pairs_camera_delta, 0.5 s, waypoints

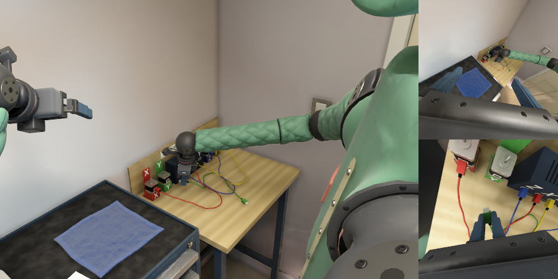R -103 170 1398, -10 75 65, 8 -65 76, 15. L -307 -48 695, 8 12 99, 99 -9 -7, 110. Base. Camera 887, -1 -88 -47

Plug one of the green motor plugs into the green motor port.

R: position x=-29 y=+7 z=+22 rotation rx=-8.8 ry=+18.0 rz=+9.1 grip=-15 | L: position x=+0 y=+0 z=+0 rotation rx=+0.1 ry=+0.0 rz=+0.0
